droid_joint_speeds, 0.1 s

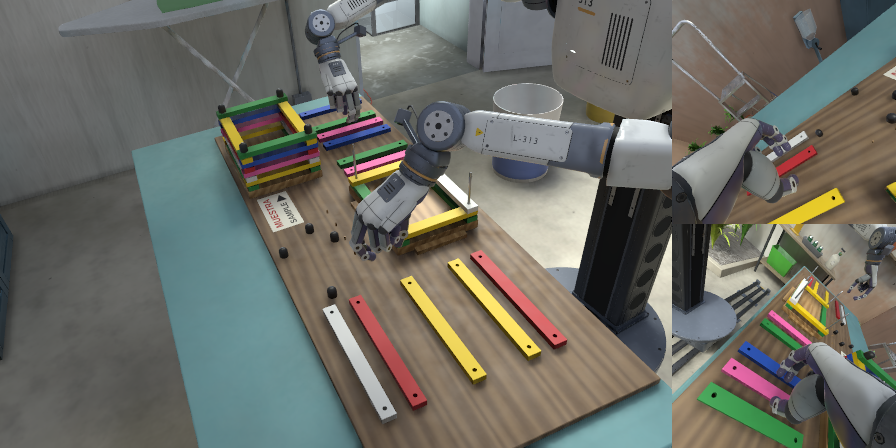R joints 62 84 -77 83 127 -75 -96, 425 -479 64, 0 0 -100, 10 100 0, 29, tips 15 25 124, 23 69 125, 6 69 125, -10 41 66, -21 39 60. L joints 87 30 -90 87 57 -67 59, 664 89 147, -1 -1 -100, -100 9 1, 36, tips 15 -22 124, 24 -72 125, 6 -72 125, -10 -40 66, -21 -39 59. Torso joints 668. Base. Camera 999 694 756, -31 -72 -63, -88 46 -10

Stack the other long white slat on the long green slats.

[-0.01, 0.00, 0.00, 0.02, 0.00, 0.02, 0.00, 0.69, 0.000, 0.000, 0.000, 0.000, 0.000, 0.000, 0.000, 0.000, 0.000, 0.000, 0.000, 0.000, 0.000, 0.000, 0.000, -0.15, -0.08, -0.05, -0.75, 0.17, 0.48, -0.57, 0.62, 0.000, 0.000, 0.000, 0.000, 0.000, 0.000, 0.000, 0.000, 0.000, 0.000, 0.000, 0.000, 0.000, 0.000, 0.000, 0.006, 0.000, 0.000, 0.00]
